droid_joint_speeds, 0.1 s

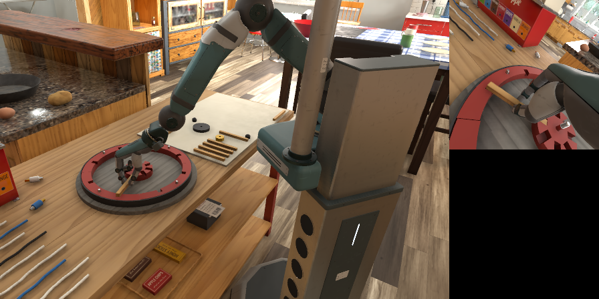R joints -76 42 108 -12 20, 182 592 45, -17 17 -97, 50 86 6, 0, tips 17 35 124, 17 56 125, 7 45 63. Torso joints 635. Base. Camera -662 643 617, 80 -34 -49, -37 -93 5

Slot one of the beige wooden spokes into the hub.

[0.00, 0.06, -0.02, -0.04, 0.00, 1.00, -0.016, -0.003, 0.002, 0.000, 0.000, 0.000, 0.000, 0.000, 0.000, 0.000, 0.000, 0.000, 0.00]
